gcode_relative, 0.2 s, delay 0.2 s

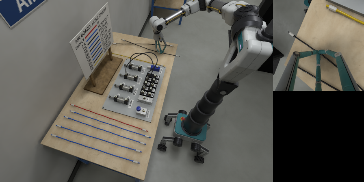R 448 -416 864, -30 0 -95, 95 -1 -30, 1, tips 0 -6 200, 5 3 201, -7 4 200. Base. Camera 331 692 1841, 17 -53 -83, -95 -30 -1

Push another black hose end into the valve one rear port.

G91 G1 X-31.9 Y-1.1 Z0.1 A0.0 B0.0 C0.0 S0.0
